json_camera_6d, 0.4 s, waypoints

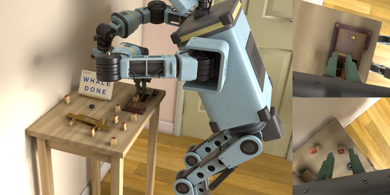R -227 -140 1957, -17 81 57, 69 -31 65, 34. L -24 -39 1844, 5 72 69, 95 19 -26, 18. Base. Camera 863, 5 -88 -46
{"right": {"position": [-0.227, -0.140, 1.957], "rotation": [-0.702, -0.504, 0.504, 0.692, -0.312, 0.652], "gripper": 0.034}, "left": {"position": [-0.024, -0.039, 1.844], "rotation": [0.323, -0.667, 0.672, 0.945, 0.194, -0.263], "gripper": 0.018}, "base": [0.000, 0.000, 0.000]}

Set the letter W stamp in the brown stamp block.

{"right": {"position": [-0.227, -0.140, 1.957], "rotation": [-0.702, -0.504, 0.504, 0.691, -0.312, 0.652], "gripper": 0.034}, "left": {"position": [-0.025, -0.038, 1.846], "rotation": [0.323, -0.667, 0.672, 0.945, 0.192, -0.264], "gripper": 0.033}, "base": [0.000, 0.000, 0.000]}
